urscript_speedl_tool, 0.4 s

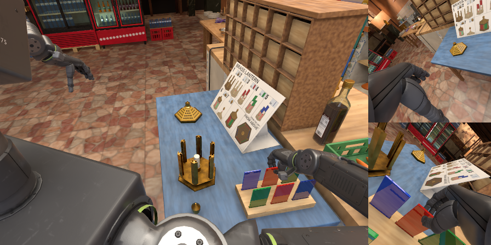R 277 563 461, -3 99 15, -17 -16 97, 8, tips 13 31 102, 19 52 104, 5 51 104, -8 34 55, -18 33 49. L -381 297 656, 0 100 0, -36 0 -93, 81, tips 13 10 103, 18 -89 104, 3 -90 105, -11 -90 102, -24 -88 86. Base. Camera 683, -4 60 80, 100 6 0

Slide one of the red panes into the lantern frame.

speedl(in_tool([0.003, 0.002, 0.000, 0.00, 0.00, 0.00]), a=5) # right
rq_move(200) # right
set_thumb([0.000, -0.014, 0.006]) # right
set_index([0.002, 0.005, 0.003]) # right
set_middle([0.000, 0.008, 0.003]) # right
set_ring([0.000, -0.001, 0.003]) # right
set_little([0.000, 0.000, 0.003]) # right
speedl(in_tool([0.000, 0.000, 0.000, 0.00, 0.00, 0.00]), a=5) # left
rq_move(0) # left
set_thumb([0.000, 0.000, 0.000]) # left
set_index([0.000, 0.000, 0.000]) # left
set_middle([0.000, 0.000, 0.000]) # left
set_ring([0.000, 0.000, 0.000]) # left
set_little([0.000, 0.000, 0.000]) # left
set_base([0.000, 0.000, 0.000])
